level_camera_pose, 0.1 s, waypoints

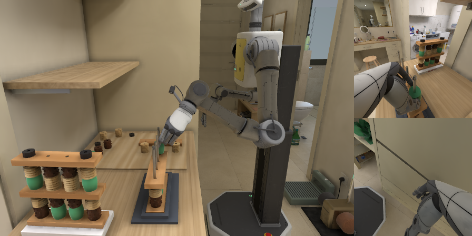R 249 558 1602, 38 93 0, -93 38 0, 104, tips 9 -10 133, 25 112 135, 7 113 135, -11 113 131. L -66 352 785, -53 84 12, 17 -3 98, 19, tips 15 -26 134, 17 -74 135, 7 -49 68, -11 -47 60. Base. Camera 1400, 0 31 95, 100 1 0
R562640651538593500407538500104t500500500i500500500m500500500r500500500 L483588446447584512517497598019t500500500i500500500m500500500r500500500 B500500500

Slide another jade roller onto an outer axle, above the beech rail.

R562640651537593500407537500104 L483590446447584512517497598004t504474492i503525492m500501501 B500499500
